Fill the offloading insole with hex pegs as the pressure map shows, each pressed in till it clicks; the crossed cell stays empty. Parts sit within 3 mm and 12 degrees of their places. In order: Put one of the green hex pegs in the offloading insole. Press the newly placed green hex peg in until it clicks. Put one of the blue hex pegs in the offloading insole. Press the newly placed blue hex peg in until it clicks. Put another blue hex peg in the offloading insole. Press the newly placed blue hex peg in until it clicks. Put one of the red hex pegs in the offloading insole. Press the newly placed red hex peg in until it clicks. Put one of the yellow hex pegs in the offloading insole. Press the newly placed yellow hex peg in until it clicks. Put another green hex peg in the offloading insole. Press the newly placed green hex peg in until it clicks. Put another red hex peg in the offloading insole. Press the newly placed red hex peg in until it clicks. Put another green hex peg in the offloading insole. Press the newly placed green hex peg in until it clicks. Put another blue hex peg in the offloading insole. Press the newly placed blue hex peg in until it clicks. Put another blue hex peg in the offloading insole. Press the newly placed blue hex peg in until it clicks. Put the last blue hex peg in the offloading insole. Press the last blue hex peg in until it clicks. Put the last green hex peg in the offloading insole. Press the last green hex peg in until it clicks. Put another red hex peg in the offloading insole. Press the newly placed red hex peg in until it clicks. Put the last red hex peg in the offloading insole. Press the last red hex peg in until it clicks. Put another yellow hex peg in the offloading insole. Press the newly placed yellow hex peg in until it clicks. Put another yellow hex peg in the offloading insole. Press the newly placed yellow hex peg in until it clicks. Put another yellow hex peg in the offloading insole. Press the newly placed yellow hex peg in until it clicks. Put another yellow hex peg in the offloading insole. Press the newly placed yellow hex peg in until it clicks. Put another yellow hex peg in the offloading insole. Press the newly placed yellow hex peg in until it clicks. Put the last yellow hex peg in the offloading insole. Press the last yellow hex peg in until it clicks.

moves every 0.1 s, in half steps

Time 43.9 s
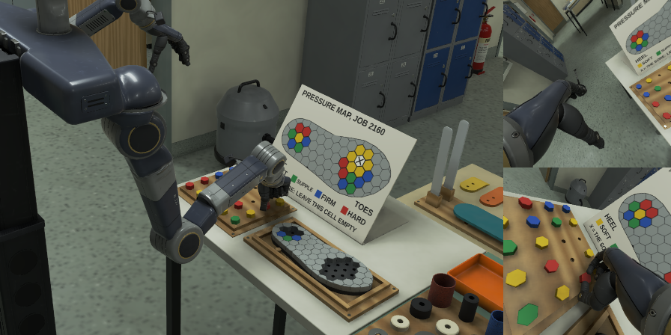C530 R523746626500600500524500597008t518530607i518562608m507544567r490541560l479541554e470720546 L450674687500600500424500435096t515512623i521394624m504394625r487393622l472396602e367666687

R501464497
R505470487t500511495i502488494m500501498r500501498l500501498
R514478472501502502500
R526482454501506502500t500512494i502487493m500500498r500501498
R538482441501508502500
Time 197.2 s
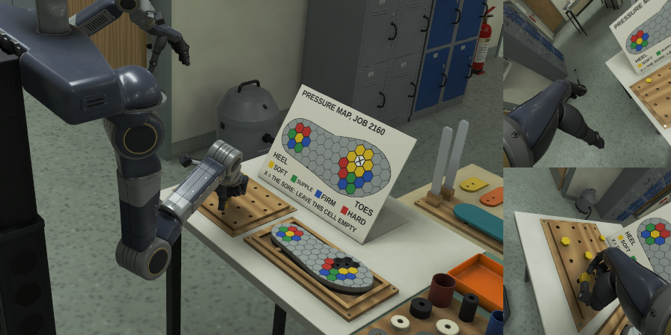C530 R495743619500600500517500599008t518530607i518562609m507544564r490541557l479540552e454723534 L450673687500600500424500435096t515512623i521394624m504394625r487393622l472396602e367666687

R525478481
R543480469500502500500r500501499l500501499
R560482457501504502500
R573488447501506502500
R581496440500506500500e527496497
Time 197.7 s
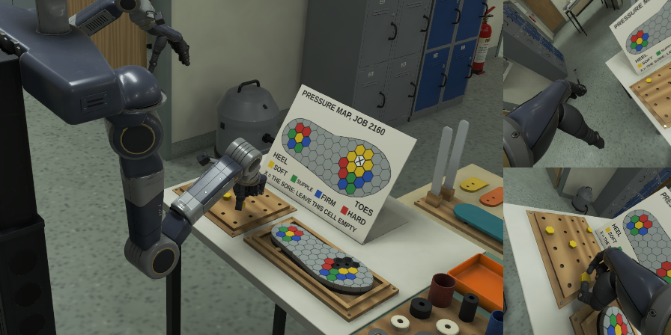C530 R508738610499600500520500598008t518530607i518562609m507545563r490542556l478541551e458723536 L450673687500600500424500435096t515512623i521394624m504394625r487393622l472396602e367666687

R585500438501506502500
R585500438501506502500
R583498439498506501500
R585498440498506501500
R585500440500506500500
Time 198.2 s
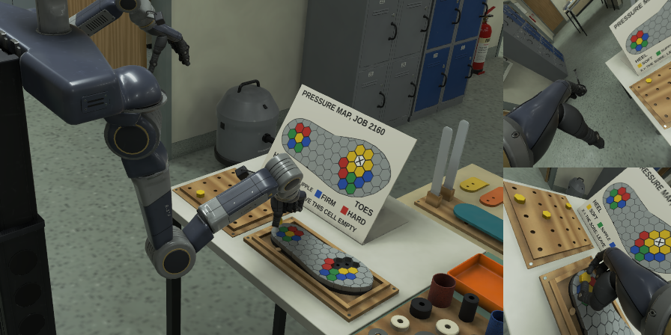C530 R532738593498600500525500597008t518530607i518562609m507545563r490542556l478541551e469720535 L450673687500600500424500435096t515512623i521394624m504394625r487393622l472396602e367666687

R585500438500506500500
R585498438501506502500
R583498439501506502500
R584500441500506500500
R584500441500506500500
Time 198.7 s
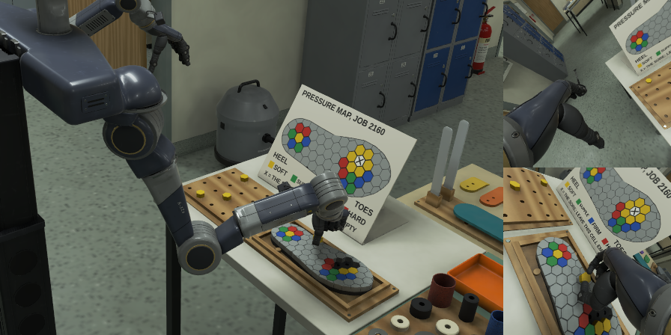C530 R556738577496600501531500595008t519530607i518562609m507545563r490542556l478541551e484715533 L450673687500600500424500435096t515512623i521394624m504394625r487393622l472396602e367666687

R576502444500506500500
R566504451
R553504460499504498500
R540504470t499511494r500501500l500501500
R525504481500502500500
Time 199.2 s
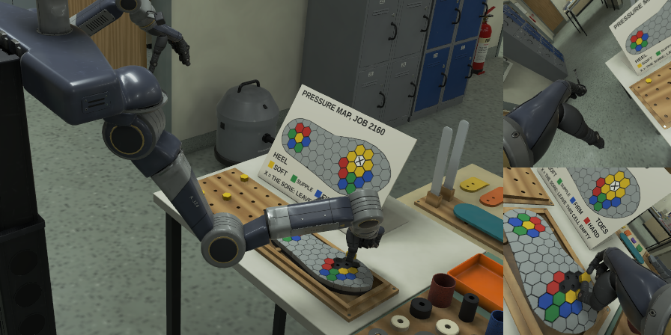C530 R573740564496600501534500594008t518530607i518562609m507545563r490542556l478542551e496707530 L450673687500600500424500435096t515512623i521394624m504394625r487393622l472396602e367666687

R513504490
R505502496
hold
hold
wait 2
R496500500
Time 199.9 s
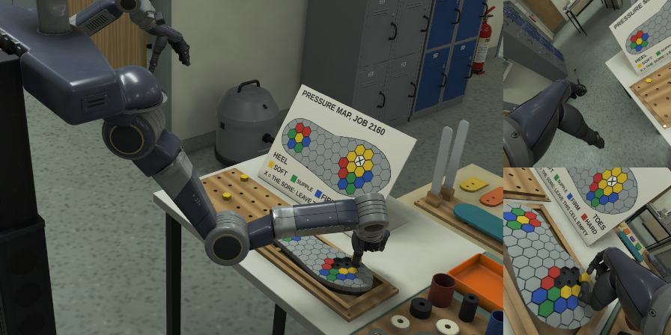C530 R575740563496600501535500594008t518530607i518562609m507545563r490543556l478542551e498706529 L450673687500600500424500435096t515512623i521394624m504394625r487393622l472396602e367666687

hold
R496498500
hold
hold
hold
R502506499502496504500
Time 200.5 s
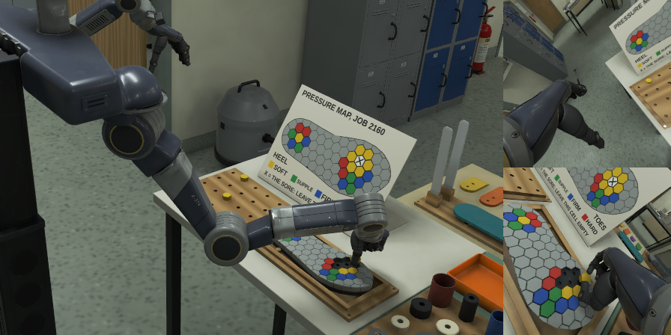C530 R575741563495600501534500594008t518530607i518562609m507545563r490543556l478542551e497706530 L450673687500600500424500435096t515512623i521394624m504394625r487393622l472396602e367666687

R502514499503492507500
R499516498
R499514498
R499512498
R499508498
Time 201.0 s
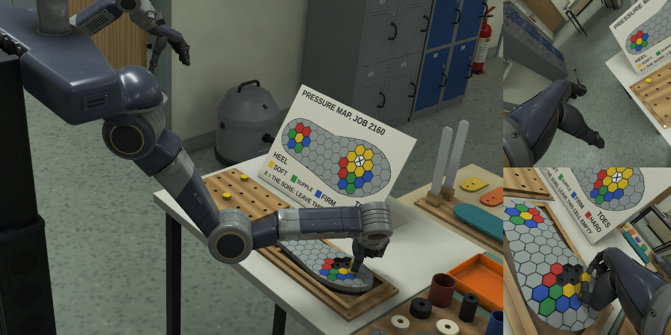C530 R575745563492600502531500595008t518530607i518562609m507545563r490543556l478542551e499704530 L450673687500600500424500435096t515512623i521394624m504394625r487393622l472396602e367666687

hold
R500502500
R500502500
hold
Rt499508496i502489494
Rt500503499i501496498
R500500500t500499500i500501500
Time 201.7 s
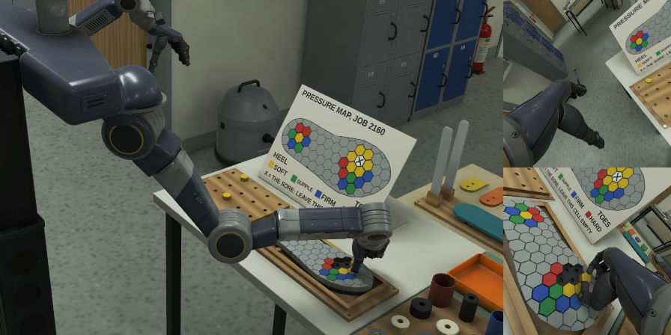C530 R575745563492600502531500595008t518530607i518562609m507545563r490543556l478542551e499704530 L450673687500600500424500435096t515512623i521394624m504394625r487393622l472396602e367666687

R500498500t500498500i500502500
R497496499t500496501i500504500
R497490497499500498500t499495501i499505500
R495484493498500494500t499492499i499509499m500499505r500498503l500498503
R491486480499500492500t499496498i499507499m500498507r500497504l501497505
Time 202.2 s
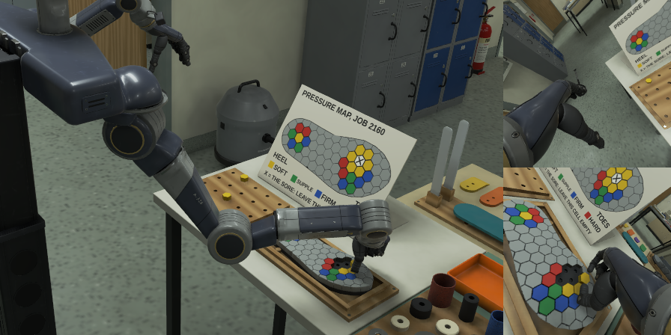C530 R575743563494600501531501595018t517523608i517568608m507544564r490542557l478542551e499705529 L450673687500600500424500435096t515512623i521394624m504394625r487393622l472396602e367666687

R488494471498500490500t499498499m500498507r500499505l500499503
R490502476499500492500i500501500m500500506r500499503l501499505
R494510485498500496500
R497518493499500498500r500500502l501499504
R499524498r500500502
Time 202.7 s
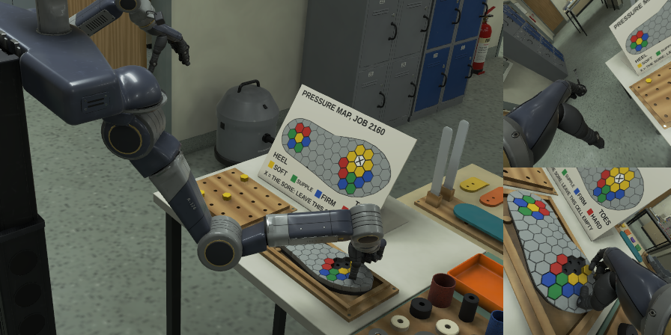C530 R574744558500600501532499595021t516521607i517572607m507543573r490540562l479539558e494708528 L450673687500600500424500435096t515512623i521394624m504394625r487393622l472396602e367666687

R499528498m500500501r500500502
R497530497r500500502
R496528495i499501504r500500502
Rt501500501
hold
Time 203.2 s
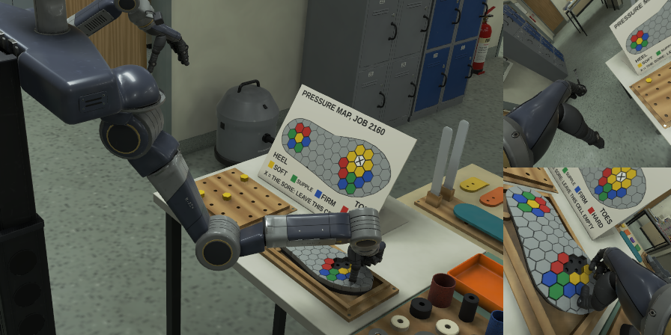C530 R574746558501600501532499595020t516522605i517571606m507543574r490540565l479539559e494708528 L449673687500600500424500435096t515512623i521394624m504394625r487393622l472396602e367666687

Ri499502504
R498520496t502499502
R498502496e501498493
R495482498
R490476506
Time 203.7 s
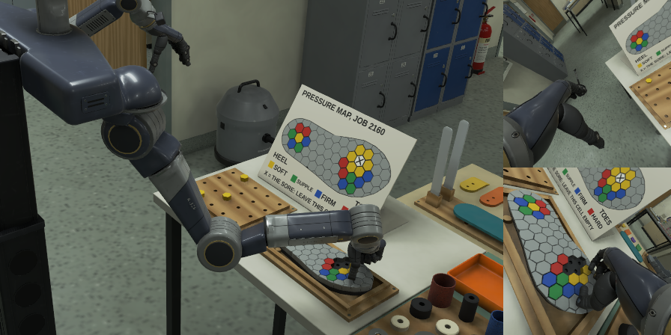C530 R574744558500600500531500595021t518522607i516573610m507543574r490540565l479539559e494708527 L451674687500600500424500435096t515512623i521394624m504394625r487393622l472396602e367666687

R478476520500498500500t499500500i500500499
R459480537i500499498
R446484551500498500500
R434490565500496500500
R428498571500496500500
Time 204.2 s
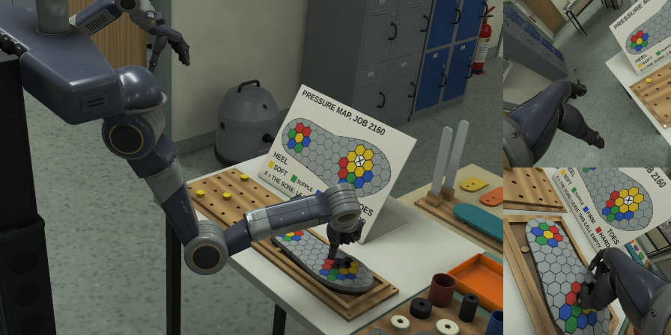C530 R560740572500600500529500596021t517521607i517572608m507543574r490540565l479539559e487713530 L450673687500600500424500435096t515512623i521394624m504394625r487393622l472396602e367666687

R427500574500496500500
R425500575500496500500
R425500575501496502500
R424500573501496502500
R424498573500496500500
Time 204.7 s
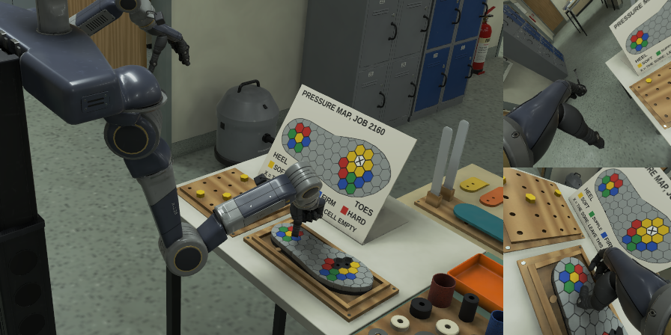C530 R539740593500600500525500597021t517521607i517572608m507543574r490540565l479539559e474719535 L450673687500600500424500435096t515512623i521394624m504394625r487393622l472396602e367666687

R425498575500496500500
R427500574501496502500
R427500574502496499500
R424500573502496499500
R424500573500496500500
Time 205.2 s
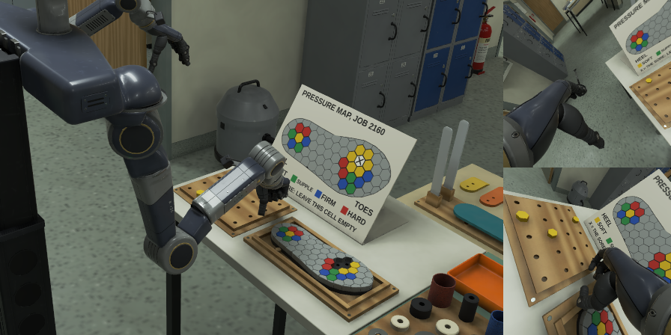C530 R519740615500600500522500598021t517521607i517572608m507543574r490540565l479539559e468721538 L450673687500600500424500435096t515512623i521394624m504394625r487393622l472396602e367666687

R427498574500496500500
R426500572503496501500
R432510565503496501500
R440518558e511496511
R452522546500498500500e511496511
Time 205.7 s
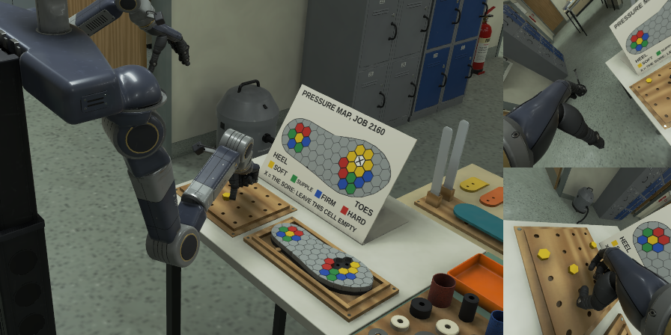C530 R500743634500600500519500598021t517522607i517572608m507543574r490540565l479539559e469720542 L450673687500600500424500435096t515512623i521394624m504394625r487393622l472396602e367666687

R465520534
R476516521502498499500
R487514510
hold
hold
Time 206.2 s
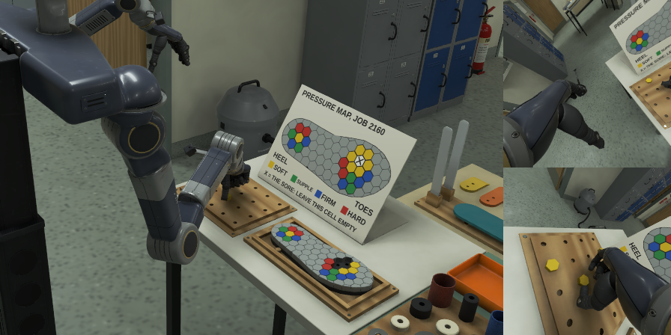C530 R496747638500600500518500598021t517522607i517572608m507543574r490540565l479539559e469720543 L450673687500600500424500435096t515512623i521394624m504394625r487393622l472396602e367666687

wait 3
R501500497
hold
R500498496
R500498496
hold
Rt501504500i501496500
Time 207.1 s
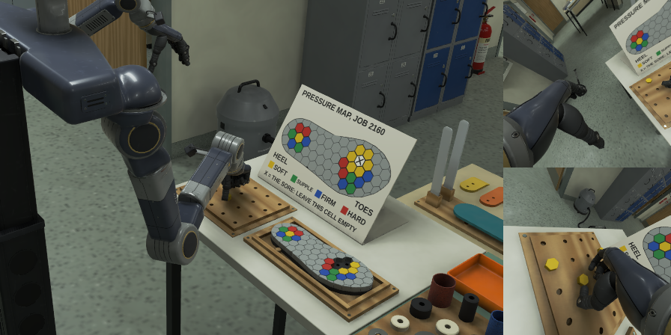C530 R496747638500600500518500598021t517522607i517572608m507543574r490540565l479539559e468720543 L450673687500600500424500435096t515512623i521394624m504394625r487393622l472396602e367666687

R501508497500502500500t501505500i501495500
R500516496500504500500i501495500
R498512496i500495500
Rt500502499i500495500
R499500498t500502499i501495500
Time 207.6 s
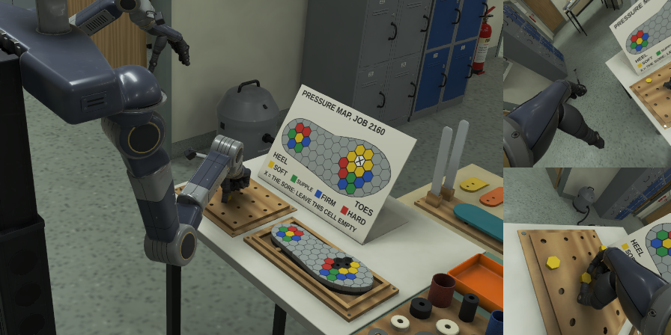C530 R496749638500600500519500598011t517527606i518564608m507543574r490540565l479539559e467721542 L450673687500600500424500435096t515512623i521394624m504394625r487393622l472396602e367666687

Rt500503500i501495500
Rt500503500i501495500
Rt500501499i500498498
Rt501506497i501494496m500500497r500500498l500501498
Rt501510495i502490494r500500497l501500497
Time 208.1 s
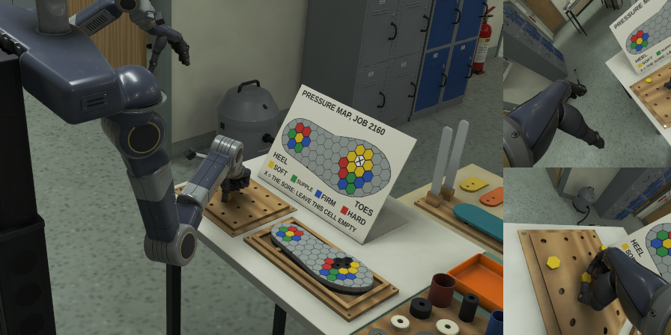C530 R496749638500600500519500598008t518529606i518562608m507543573r490540564l479539558e467721542 L450673687500600500424500435096t515512623i521394624m504394625r487393622l472396602e367666687

Rt501510495i502489494m500500497l501500497
Rt500511495i502487493m500500497r500500497l501500497
Rm500500497r500500497
Rm500500497l500500498
R499498498m500500497r500500497l500500498
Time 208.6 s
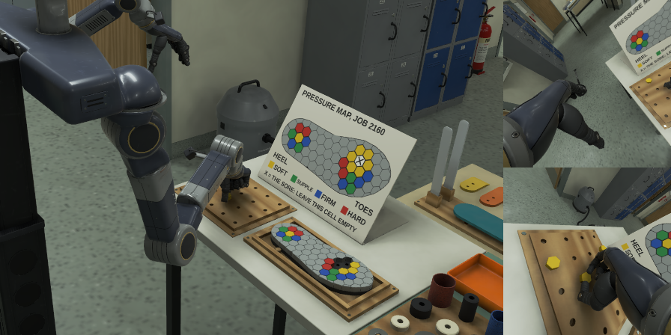C530 R496749638500600500519500598008t518530607i518562608m507544568r491540560l479539554e467720542 L450673687500600500424500435096t515512623i521394624m504394625r487393622l472396602e367666687

R499490498
R501480497m500500497r499501498l500501498
R501470497
R500464496
R508468488m500501498r500501499l500501499
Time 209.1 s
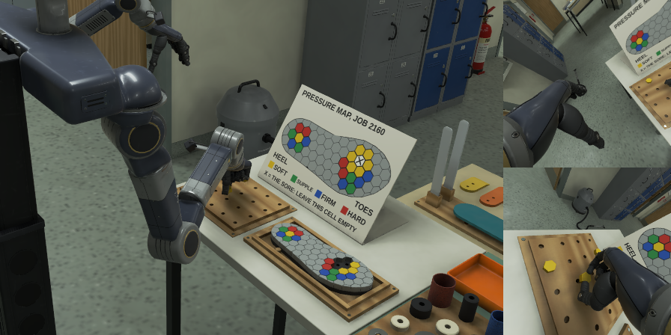C530 R497742637500600500519500598008t518530607i518562608m507544564r490541558l479540552e469720544 L450673687500600500424500435096t515512623i521394624m504394625r487393622l472396602e367666687

R520476476
R535480459500502500500
R550482442500504500500r500501499l500501499
R560488427500504500500
R568496419500504500500
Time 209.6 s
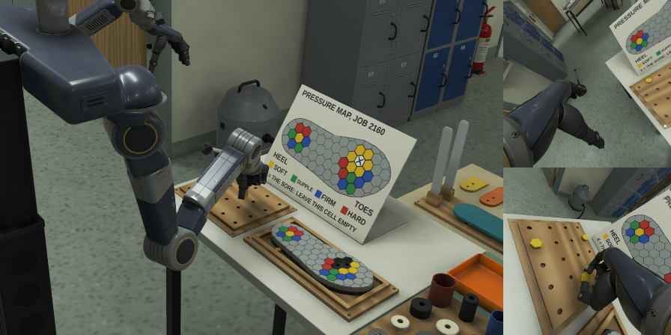C530 R509738623500600500522500598008t518530607i518562608m507545563r490542556l478542551e468721540 L450673687500600500424500435096t515512623i521394624m504394625r487393622l472396602e367666687

R572500418500504500500
R572500418500504500500
R570500419500504500500
R570500419502506499500
R572500418
